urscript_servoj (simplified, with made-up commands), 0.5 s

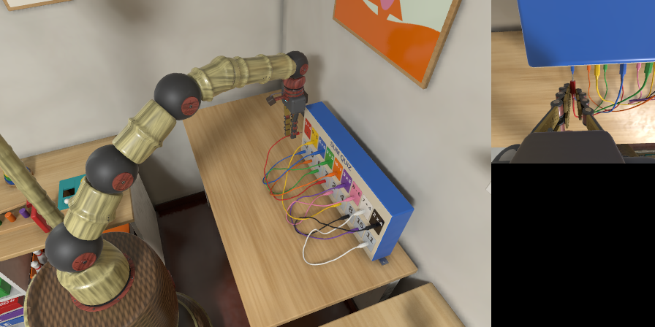R joints -12 45 8 54 0 71 22, 795 167 174, 2 0 -100, -18 -98 0, 11. Torso joints 73. Camera 242 -584 989, 29 62 -72, 88 -48 -6
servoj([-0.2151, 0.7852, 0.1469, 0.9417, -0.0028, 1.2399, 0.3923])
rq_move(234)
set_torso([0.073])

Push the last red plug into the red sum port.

servoj([-0.2097, 0.8293, 0.1372, 0.8997, -0.0052, 1.2382, 0.3819])
rq_move(255)
